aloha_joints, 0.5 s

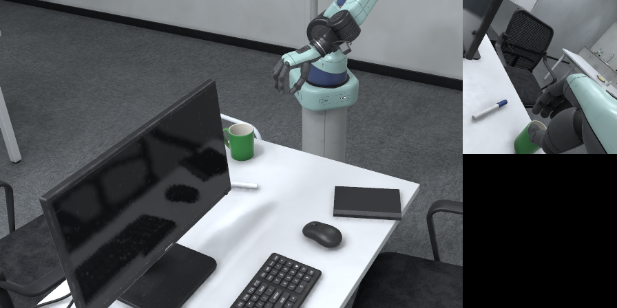R joints -47 37 -81 110 -24 33 86, 450 -272 993, 10 -35 -93, 2 -93 36, 16, tips 16 33 122, 21 63 124, 4 66 125, -12 70 122, -27 71 109. Camera 1983 -707 1809, -83 14 -54, 21 98 -6
[-0.827, 0.651, -1.411, 1.922, -0.420, 0.581, 1.506, 0.17, 0.016, 0.033, 0.122, 0.021, 0.063, 0.124, 0.004, 0.066, 0.125, -0.012, 0.070, 0.122, -0.027, 0.071, 0.109]

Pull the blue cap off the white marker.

[-0.472, 0.715, -1.270, 2.014, -0.575, -0.086, 1.342, 0.30, 0.015, 0.025, 0.124, 0.021, 0.069, 0.126, 0.004, 0.069, 0.126, -0.012, 0.070, 0.122, -0.027, 0.071, 0.109]
